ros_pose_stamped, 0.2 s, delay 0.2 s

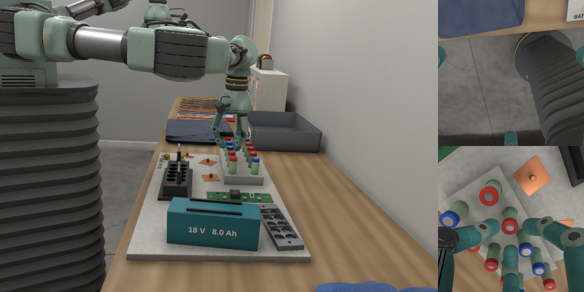R 516 -320 108, 0 0 -100, -10 100 0, 30, tips 0 -23 147, 20 12 147, -20 11 147. L 440 103 330, 0 0 -100, 0 -100 0, 142, tips 0 82 147, 71 -41 147, -71 -41 147. Base. Camera 60 -1074 379, 46 83 -30, 88 -47 6
right_pose: {position: {x: 0.5155, y: -0.3203, z: 0.1080}, orientation: {x: 0.048, y: -0.999, z: -0.002, w: 0.002}}
right_gripper: {position: 0.0296}
right_thumb: {thumb_x: 0.0000, thumb_y: -0.0227, thumb_z: 0.1465}
right_index: {index_x: 0.0199, index_y: 0.0116, index_z: 0.1468}
right_middle: {middle_x: -0.0196, middle_y: 0.0112, middle_z: 0.1468}
left_pose: {position: {x: 0.4403, y: 0.1031, z: 0.3305}, orientation: {x: -1.000, y: 0.000, z: 0.001, w: 0.000}}
left_gripper: {position: 0.1421}
left_thumb: {thumb_x: 0.0000, thumb_y: 0.0820, thumb_z: 0.1466}
left_index: {index_x: 0.0711, index_y: -0.0410, index_z: 0.1465}
left_middle: {middle_x: -0.0711, middle_y: -0.0410, middle_z: 0.1465}
base: {forward: 0.0000, left: 0.0000, turn_left: 0.000}

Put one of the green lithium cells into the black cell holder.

right_pose: {position: {x: 0.5161, y: -0.3214, z: 0.0925}, orientation: {x: 0.048, y: -0.999, z: -0.002, w: 0.002}}
right_gripper: {position: 0.0294}
right_thumb: {thumb_x: 0.0000, thumb_y: -0.0227, thumb_z: 0.1472}
right_index: {index_x: 0.0204, index_y: 0.0111, index_z: 0.1464}
right_middle: {middle_x: -0.0194, middle_y: 0.0112, middle_z: 0.1464}
left_pose: {position: {x: 0.4404, y: 0.1030, z: 0.3305}, orientation: {x: -1.000, y: 0.000, z: 0.001, w: 0.000}}
base: {forward: 0.0000, left: 0.0001, turn_left: 0.000}
